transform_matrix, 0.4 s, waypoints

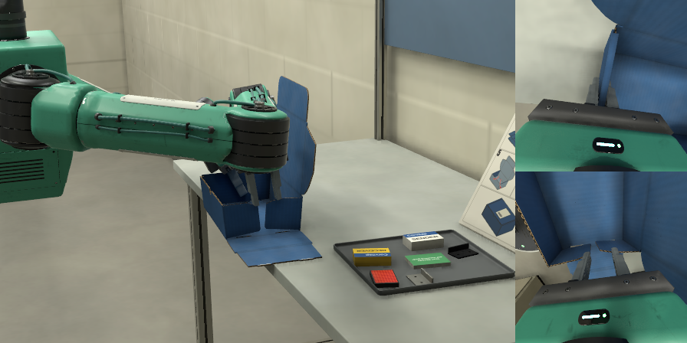R 542 -96 86, 14 2 -99, 99 3 14, 40. L 553 143 35, 42 -2 -91, -2 -100 1, 10. Base. Camera 35 -1687 602, 28 92 -27, 95 -30 -3
right matrix: -0.028 0.989 0.143 0.542 1.000 0.026 0.017 -0.096 0.014 0.144 -0.990 0.086; gripper: 0.040
left matrix: 0.906 -0.023 0.422 0.553 -0.018 -1.000 -0.016 0.143 0.422 0.007 -0.907 0.035; gripper: 0.010
base: 0.000 0.000 0.000

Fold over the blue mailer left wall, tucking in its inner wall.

right matrix: -0.027 0.990 0.135 0.541 1.000 0.025 0.013 -0.096 0.009 0.136 -0.991 0.081; gripper: 0.041
left matrix: 0.907 -0.015 0.421 0.553 -0.015 -1.000 -0.001 0.145 0.421 -0.005 -0.907 0.005; gripper: 0.008
